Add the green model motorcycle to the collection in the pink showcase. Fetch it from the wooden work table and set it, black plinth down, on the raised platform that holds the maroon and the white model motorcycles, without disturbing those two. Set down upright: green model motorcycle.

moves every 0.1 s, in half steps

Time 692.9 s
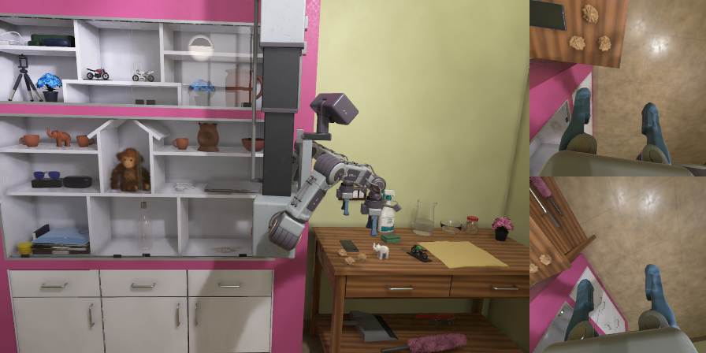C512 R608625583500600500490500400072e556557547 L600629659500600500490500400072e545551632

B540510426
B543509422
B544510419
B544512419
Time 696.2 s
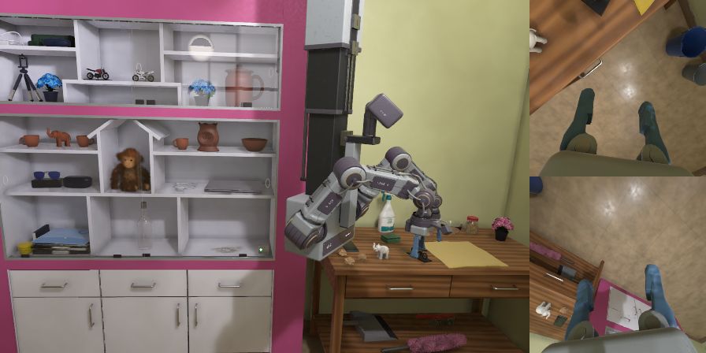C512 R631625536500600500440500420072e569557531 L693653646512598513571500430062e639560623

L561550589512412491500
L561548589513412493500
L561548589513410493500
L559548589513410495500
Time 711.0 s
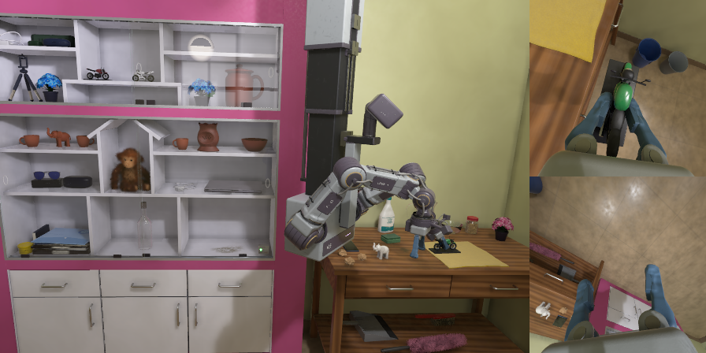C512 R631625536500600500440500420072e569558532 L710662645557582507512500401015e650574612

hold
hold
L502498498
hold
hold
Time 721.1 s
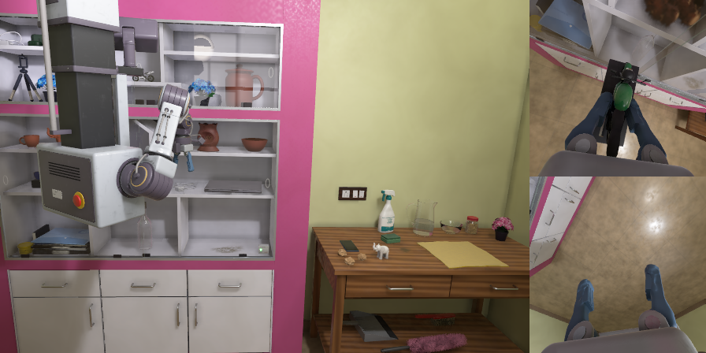C512 R423570595500600500585500448072e432506532 L309607664489582556598500518015e347521605

R500442500e500442500 L500442500e500442500
R500440500e500442500 L500440500e501442498
R500444500e500444500 L500442500e500442500
R500446500e500444500 L500444500e500444500
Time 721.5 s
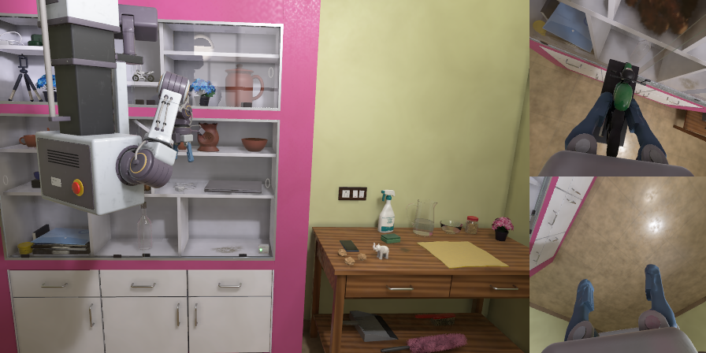C512 R423561595500600500585500448072e432497532 L309598664489582556598500518015e347511605

R500446500e500444500 L500444500e500444500
R500444500e500444500 L500444500e500444500
R500442500e500444500 L500442500e500444500
R500442500e500444500 L500442500e500444500
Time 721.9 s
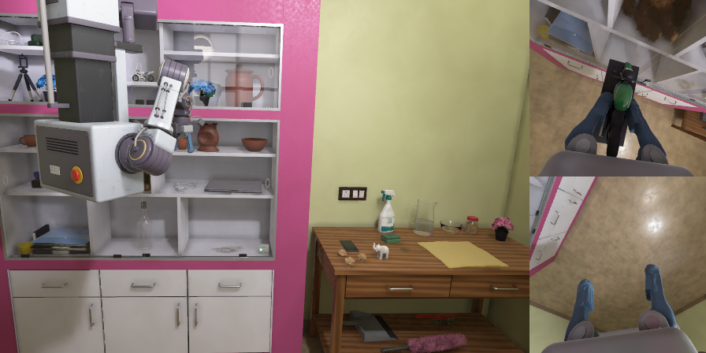C512 R423554595500600500585500448072e432488532 L309590664489582556598500518015e347503605

R500444500e500444500 L500444500e500444500
R500446500e500444500 L500446500e499444502
R500444500e500444500 L500444500e500444500
R500444500e500444500 L500444500e500444500
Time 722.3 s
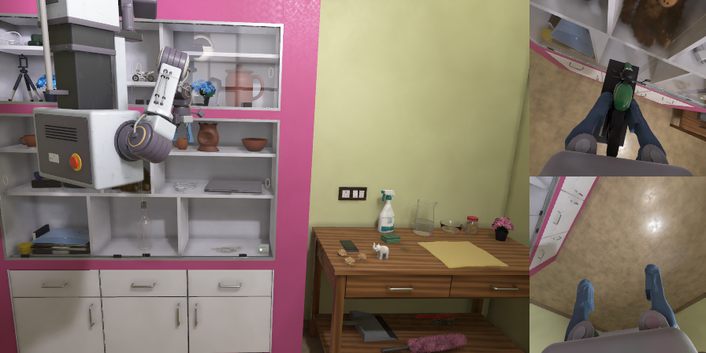C512 R423545595500600500585500448072e432479532 L309581664489582556598500518015e347494605

R500444500e500444500 L500442500e500444500
R500446500e499444502 L500444500e500444500
R500444500e499444502 L500444500e500444500
R500446500e501444503 L500446500e499446502
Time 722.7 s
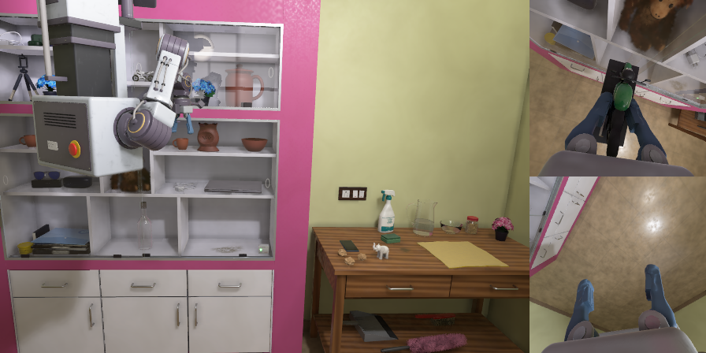C512 R423536595500600500585500448072e432470532 L309573664489582556598500518015e347485605

R500450500e503446503 L500452500e499448504
R500460500e505450504 L500458500e500454506
R500468500e503460503 L500468500e501464504
R500478500e501472503 L500476500e499476502
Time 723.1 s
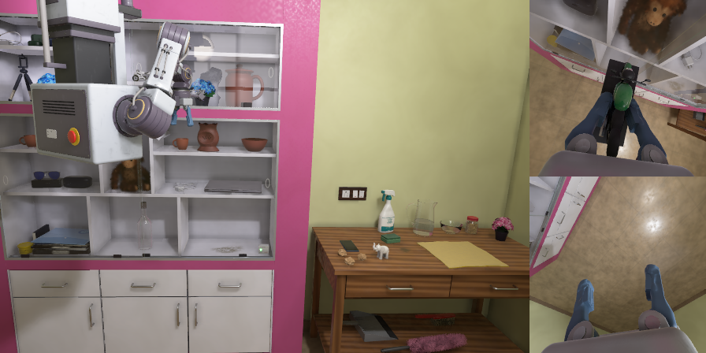C512 R423529595500600500585500448072e433462533 L309565664489582556598500518015e347478606

R500486500
hold
hold
hold
hold
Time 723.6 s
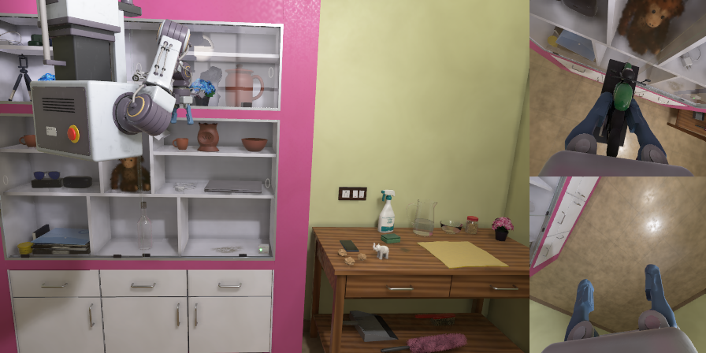C512 R423527595500600500585500448072e433460533 L309564664489582556598500518015e347476606

L501496503
L509480511
L527448532500502500500
L550400554500506500500e527468463
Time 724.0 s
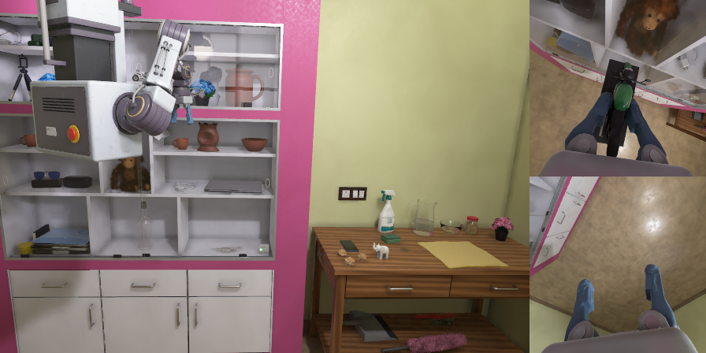C512 R423527595500600500585500448072e433460533 L311560667490582556598500518015e347475605

L570342567500512500500e531454443
L582280563500516500500e522440425
L580228537500520500500e503428408
L563194495500520500500e479420398
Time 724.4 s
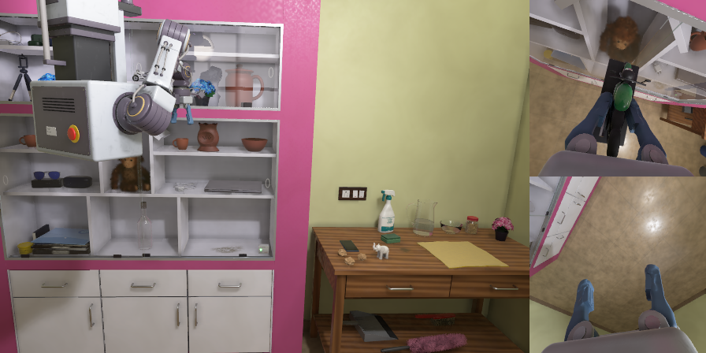C512 R423527595500600500585500448072e433460533 L324526676495582557600500510015e351466594

L533188452500516500500e454422396
L502214417e435432403
L481266405500502500500e428446417
L472330413e435464436
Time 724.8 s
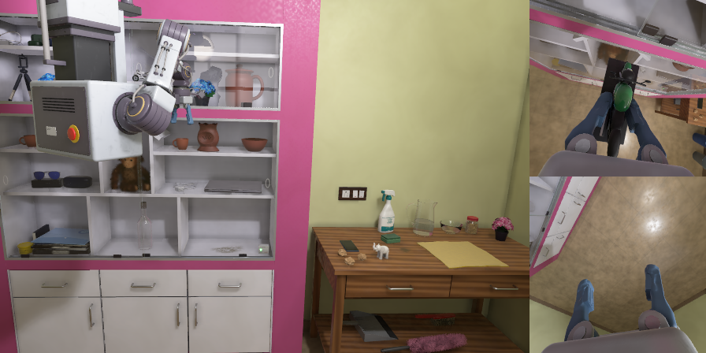C512 R423527595500600500585500448072e433460533 L325483664497582558600500505015e344455578

L476394439500496500500
L484446465
hold
hold
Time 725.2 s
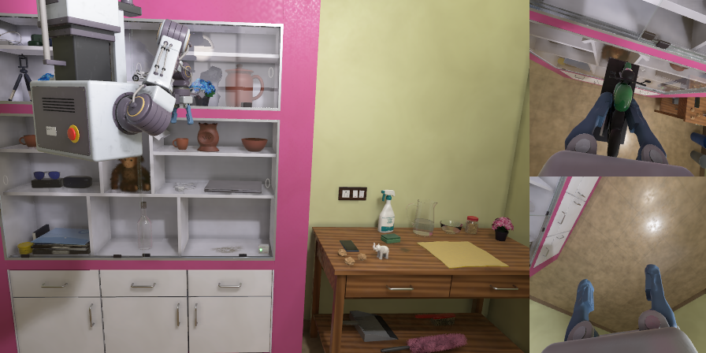C512 R423527595500600500585500448072e433460533 L323473658496582558600500506015e338452573

hold
hold
B504503500
B512511500
B523522499
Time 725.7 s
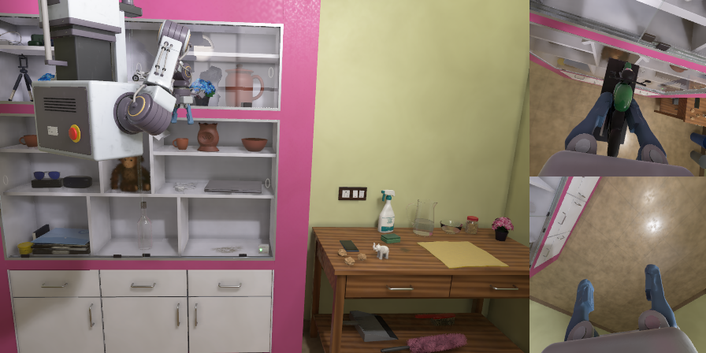C512 R422527598500600500585500448072e432460535 L322473662497582558600500506015e338452575

B533532499
L499498502 B540538499
B543541499
B542541499
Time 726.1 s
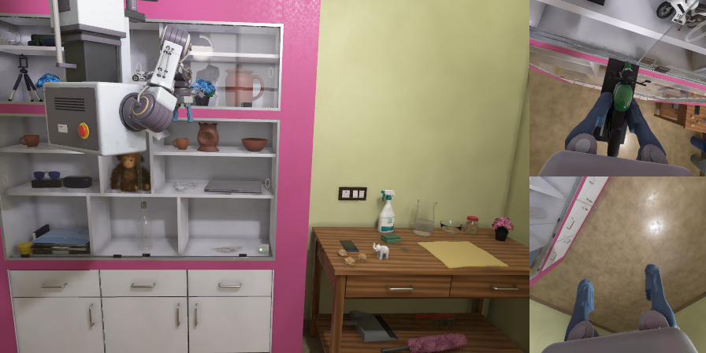C512 R418527621500600500585500447072e428460556 L318473684497582558600500506015e333452596

B537537500
B530529500
B519518500
B509508499
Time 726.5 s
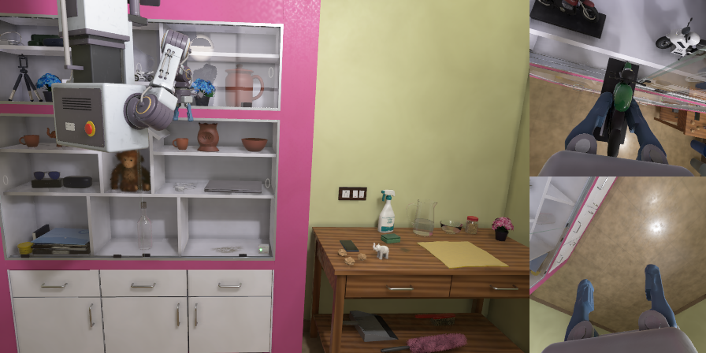C512 R414527636500600500585500447072e424460573 L314473700497582557600500506015e329452614

B509507500
B520514500
B533523500
B539528500
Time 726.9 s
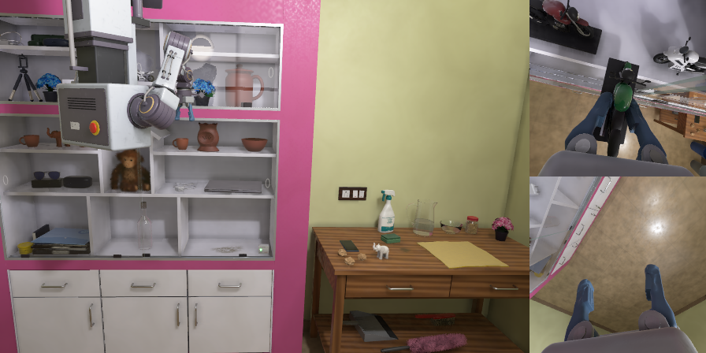C512 R414527647500600500585500447072e423460582 L314473711497582558600500506015e329452623

B536526500
B526519500
hold
hold
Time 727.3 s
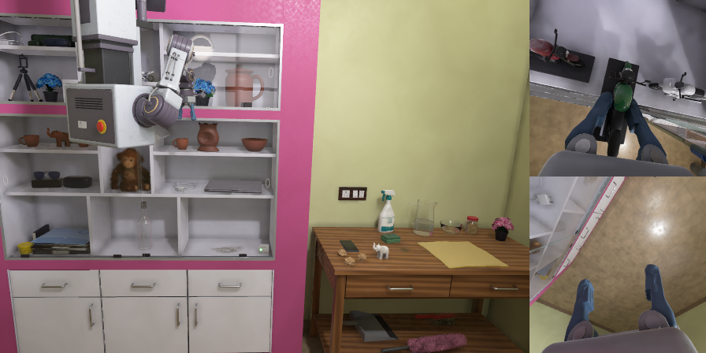C512 R413527658500600500585500447072e422460596 L313473722497582557600500506015e328452637

hold
hold
hold
hold
L499500504
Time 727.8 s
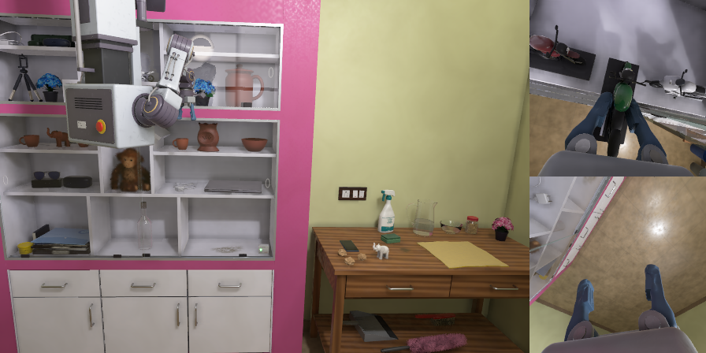C512 R413527657500600500585500447072e422460596 L313473721497582558600500506015e328452636

L500502519
L499502542
L499504567
L498506585
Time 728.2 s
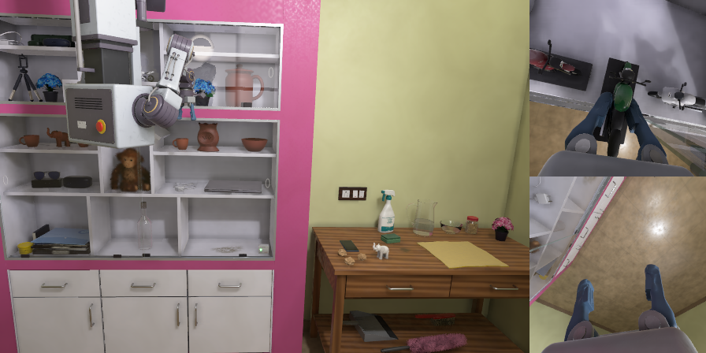C512 R413527658500600500585500447072e422460596 L313474728497582557600500506015e325453641

L498512590
L498514585
L497516568
L496514551
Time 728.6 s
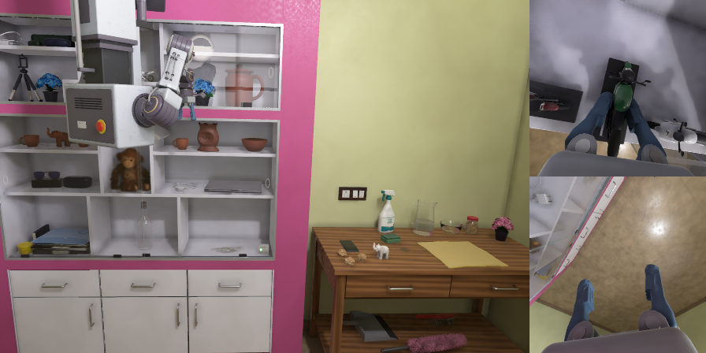C512 R413527658500600500585500447072e422460596 L312476741497582557600500506015e318459653

L498508533
hold
hold
hold
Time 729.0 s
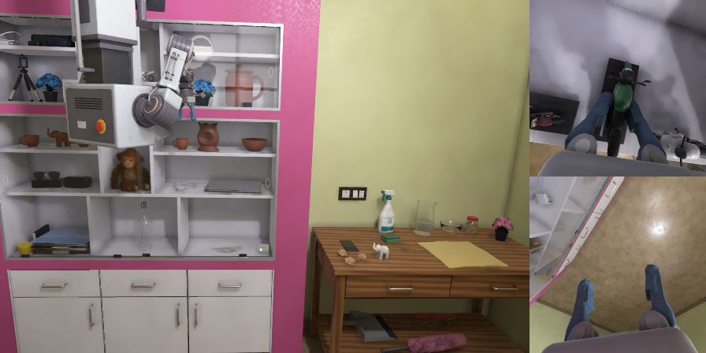C512 R413527658500600500585500447072e422460596 L312477744497582557600500506015e317461657

hold
L500500500
L500504500
L500510500
L501514498
L501514498
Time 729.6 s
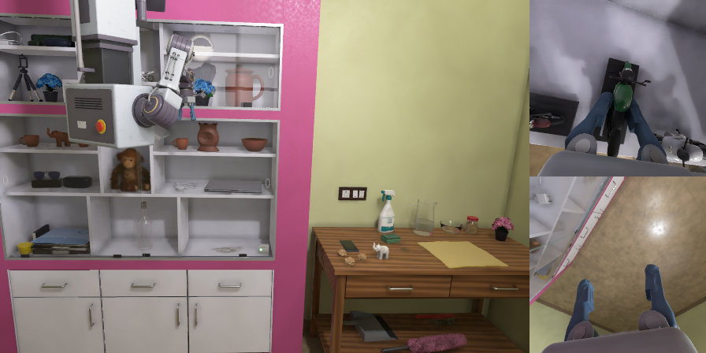C512 R413527658500600500585500447072e422460596 L312478744497582558600500506015e318461656

L498514499
L500514500
L500516500
L500500500
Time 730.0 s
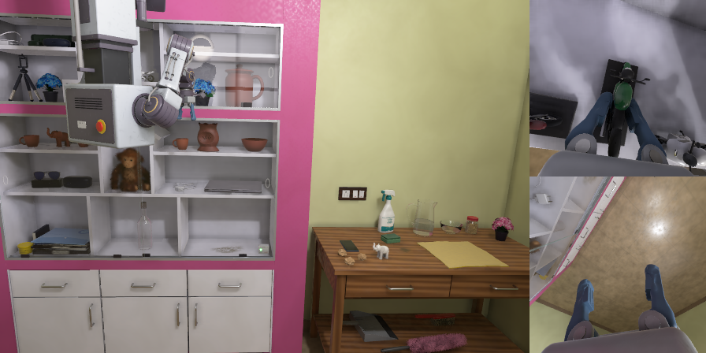C512 R413527658500600500585500447072e422460596 L312480744497582558600500506015e319460655

hold
hold
hold
hold
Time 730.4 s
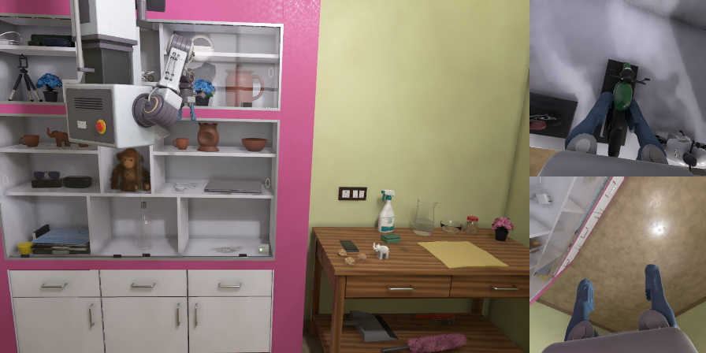C512 R413527658500600500585500447072e422460596 L312480744497582558600500506015e319460656

hold
L500500500500500500535
hold
L501500498
hold
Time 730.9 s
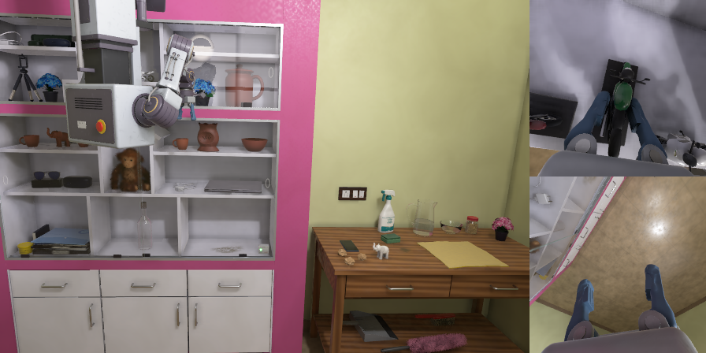C512 R413527658500600500585500447072e422460596 L312480744497582558600500506027e319460656

hold
hold
hold
hold
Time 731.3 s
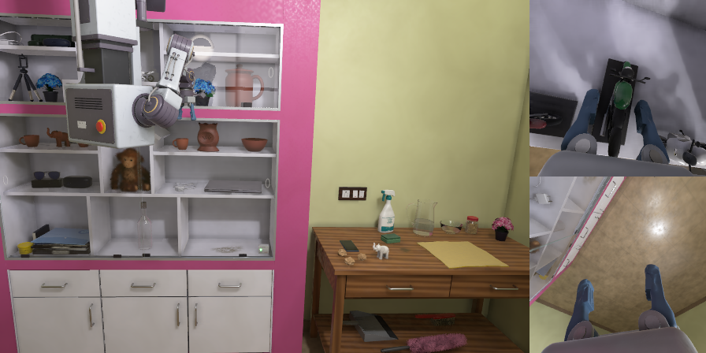C512 R413527658500600500585500447072e422460596 L312480744497582558600500506050e319460655

hold
L499490489
L501476471
L503468440
L506468410497498501500
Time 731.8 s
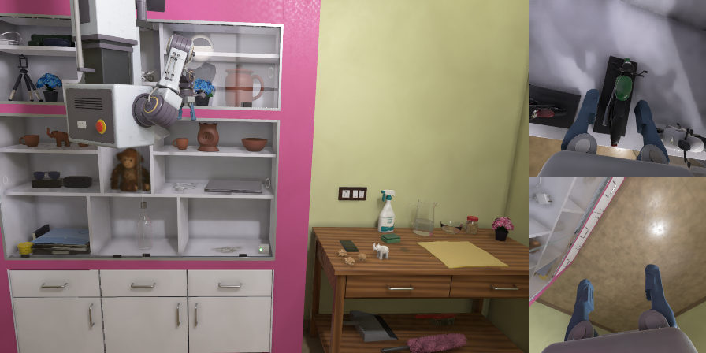C512 R413527658500600500585500447072e422460596 L312477740497582558600500506050e320458652

L502476383
L492488369
L479498369
L469504376e553488414
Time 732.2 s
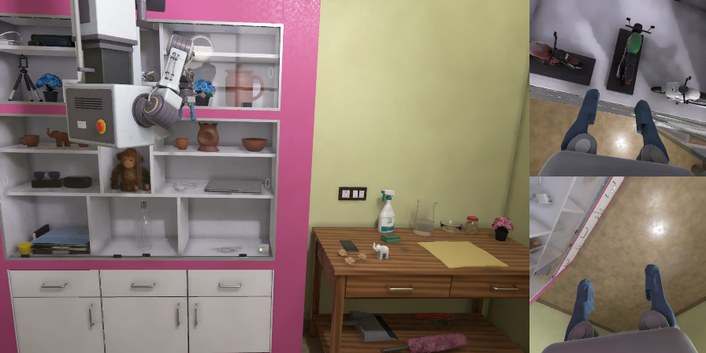C512 R413527658500600500585500447072e422460596 L312474724496582558600500507050e329452636

L466506390498500499500e541496431
L468504405e532500447
L479504430
L486502458
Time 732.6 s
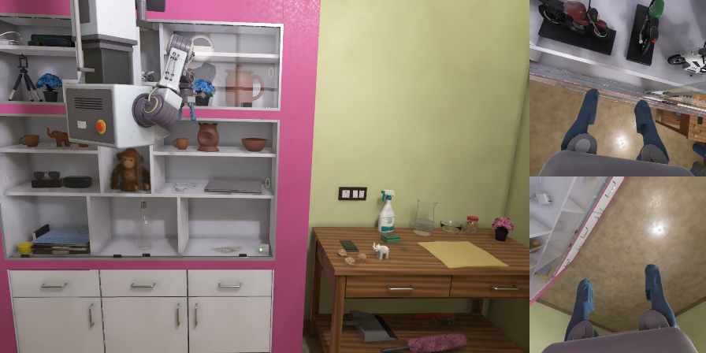C512 R413527658500600500585500447072e422460596 L307475706496581558600500506050e335452626

hold
hold
hold
hold
